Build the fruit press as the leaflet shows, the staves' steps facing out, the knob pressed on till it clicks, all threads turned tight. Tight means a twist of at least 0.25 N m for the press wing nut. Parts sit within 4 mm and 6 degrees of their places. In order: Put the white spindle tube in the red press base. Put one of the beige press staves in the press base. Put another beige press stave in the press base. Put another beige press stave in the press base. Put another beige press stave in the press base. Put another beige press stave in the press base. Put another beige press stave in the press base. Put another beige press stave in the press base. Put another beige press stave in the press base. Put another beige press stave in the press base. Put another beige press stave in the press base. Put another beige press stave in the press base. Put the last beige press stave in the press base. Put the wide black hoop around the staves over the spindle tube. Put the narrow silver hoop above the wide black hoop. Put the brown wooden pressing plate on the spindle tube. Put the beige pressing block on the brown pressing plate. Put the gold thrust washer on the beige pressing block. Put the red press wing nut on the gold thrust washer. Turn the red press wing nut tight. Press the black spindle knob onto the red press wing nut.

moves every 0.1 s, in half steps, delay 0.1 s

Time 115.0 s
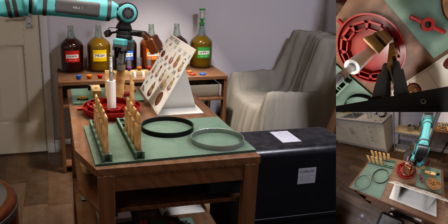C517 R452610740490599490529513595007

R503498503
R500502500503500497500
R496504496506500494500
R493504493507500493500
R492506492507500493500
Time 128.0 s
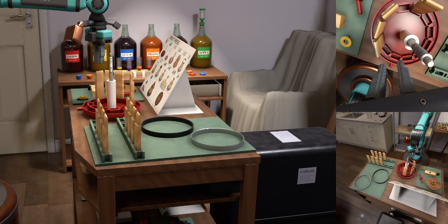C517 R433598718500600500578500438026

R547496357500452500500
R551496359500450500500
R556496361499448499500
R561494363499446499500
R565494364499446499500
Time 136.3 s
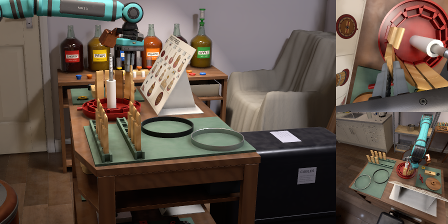C517 R460610734495599488428488432007

R497502503
R497500506
R496498507
R496500504501500499500
R496502499504502499500
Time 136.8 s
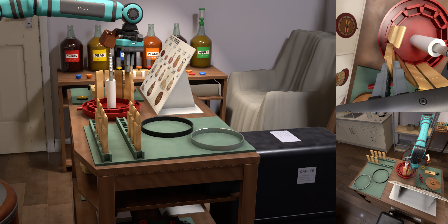C517 R460610735495599488428488432007

R494504494508502497500
R494508492511500497500
R494506492510500496500
R494504492508500497500
R496504493507500496500
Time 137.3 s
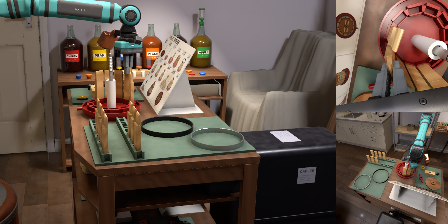C517 R459612733497600494427494432007

R494506492508500497500
R494506492507500496500
R496508493507500496500
R496508496506500497500
R496510496504500499500
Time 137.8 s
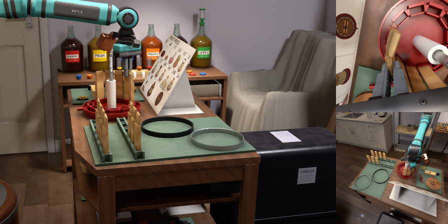C517 R459614732500600499427499431007

R496510499
R497506500
hold
hold
R497500500500500500513
hold
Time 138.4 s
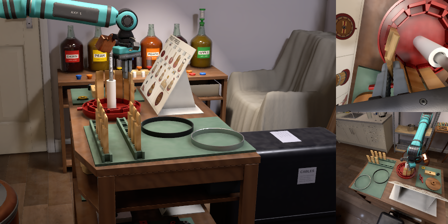C517 R459615732500600500427500431007

hold
hold
R499486501
R499466501
R497442500
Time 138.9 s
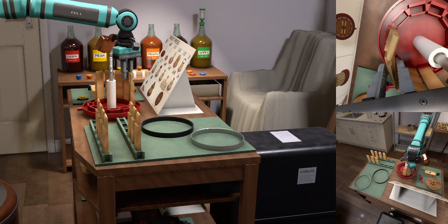C517 R459615732500600500427500431020

R497424497
R494424486501502499500
R493434467501504499500
R489456438500508500500
R483476404500512500500
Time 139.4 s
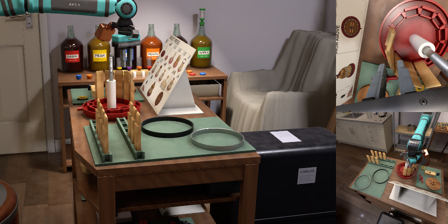C517 R458601728500600501426501432020

R479492380500516500506
R476498363500518500500
R474500359499520499500
R474498356497522500500
R473500354497524500500
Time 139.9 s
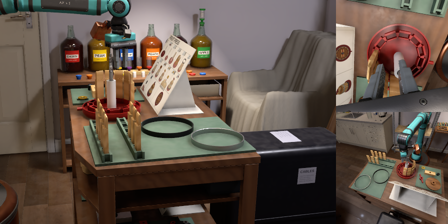C517 R454600702501600501419501442026

R473500354499526501500
R473500354499526501500
R473500357499524501500
R474500356497524500500
R474500356499522499500
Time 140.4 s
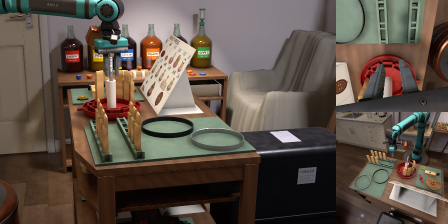C517 R449600671500600501409500458026

R474500359499520499500
R474500364497518500500
R477510384497516500500
R483528412499512501500
R489542446
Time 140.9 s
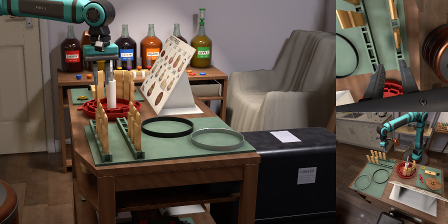C517 R444601642500600501404501471026

R494548475
R497538492497502500500
R497520500
hold
hold
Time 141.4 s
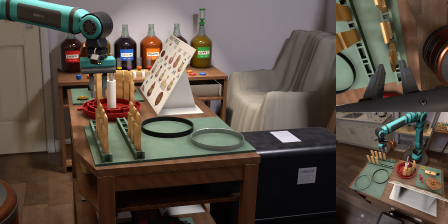C517 R443610637500600500404500473026

R497498500
hold
R497500500
R496508501501500499500
R496520501
R496534501
